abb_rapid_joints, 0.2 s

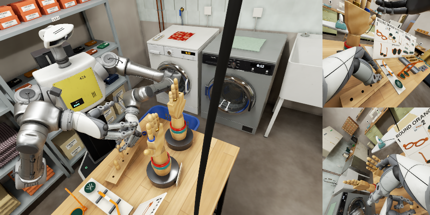R joints 65 31 -5 90 -108 82 -96, 658 -15 324, -10 95 -28, 95 0 -32, 104, tips 9 -10 133, 25 112 135, 7 113 135, -11 113 131. L joints 59 46 -41 115 -130 54 -81, 591 -45 113, 4 -84 -55, -100 -4 -2, 3, tips 16 -36 134, 18 -62 135, 7 -47 73, -11 -44 65. Torso joints 608. Base. Camera 1120 -190 728, -62 45 -65, 67 74 -12
T_ROB_R: MoveAbsJ [65.0,30.9,-5.3,89.7,-107.7,81.7,-95.7], vmax, fine, tool0;
T_ROB_R: g_MoveTo 103.7;
T_ROB_R: Set_thumb [8.8,-9.9,133.1];
T_ROB_R: Set_index [24.9,112.2,134.9];
T_ROB_R: Set_middle [6.5,112.7,135.3];
T_ROB_R: Set_ring [-11.4,113.1,131.3];
T_ROB_L: MoveAbsJ [58.5,46.1,-41.5,115.4,-129.7,54.0,-81.4], vmax, fine, tool0;
T_ROB_L: g_MoveTo 2.8;
T_ROB_L: Set_thumb [16.1,-35.6,133.7];
T_ROB_L: Set_index [17.8,-61.9,134.8];
T_ROB_L: Set_middle [6.8,-47.5,73.3];
T_ROB_L: Set_ring [-10.8,-43.9,64.6];
Set_torso [607.9];
Set_base [0.0,0.0,0.0];

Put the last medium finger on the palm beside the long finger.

T_ROB_R: MoveAbsJ [65.0,30.9,-5.3,89.7,-107.7,81.7,-95.6], vmax, fine, tool0;
T_ROB_L: MoveAbsJ [59.2,50.4,-39.9,115.3,-123.9,52.7,-84.0], vmax, fine, tool0;
T_ROB_L: g_MoveTo 0.0;
T_ROB_L: Set_thumb [17.1,-51.6,128.7];
T_ROB_L: Set_index [20.2,-47.0,128.8];
T_ROB_L: Set_middle [6.8,-47.5,70.3];
T_ROB_L: Set_ring [-10.8,-44.9,61.6];
